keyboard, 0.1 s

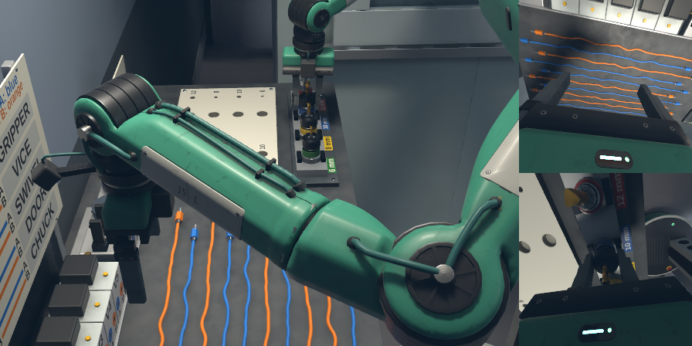R 91 740 1307, -1 100 0, 100 1 -7, 37. L -157 559 596, 0 100 0, 1 0 100, 110. Base. Camera 1676, -1 59 81, 100 2 0

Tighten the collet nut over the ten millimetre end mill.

R> x12
